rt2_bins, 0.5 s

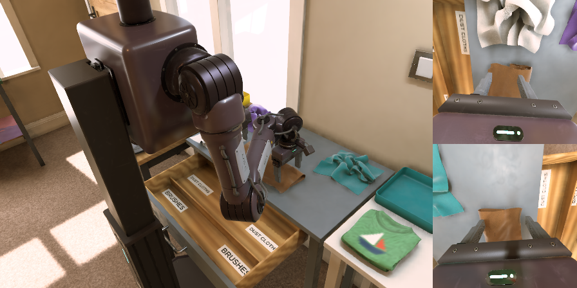R 401 -151 873, 3 -1 -100, -100 0 -3, 90. L 401 106 873, 4 0 -100, 100 0 4, 56. Base. Camera -238 -684 1613, 45 67 -59, 78 -61 -10

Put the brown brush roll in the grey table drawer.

0 158 129 127 128 128 128 22 158 129 127 127 128 128 32 128 128 128
